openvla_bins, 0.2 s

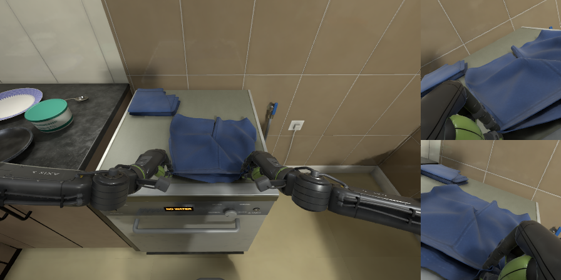R 105 101 586, -43 45 79, -7 -88 47, 0, tips 14 38 123, 17 52 124, 7 45 63, -10 43 56, -22 42 51. L -127 97 586, 27 46 84, -7 88 -46, 0, tips 15 -38 125, 17 -50 125, 6 -45 63, -10 -43 56, -22 -42 51. Base. Head 0 46. Camera 529, 0 -69 -72

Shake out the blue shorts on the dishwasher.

128 133 128 128 128 128 0 128 128 128 128 128 128 128 128 128 128 128 128 128 128 128 128 134 127 128 128 128 0 128 128 128 128 128 128 128 128 128 128 128 128 128 128 128 128 128 128 128 128
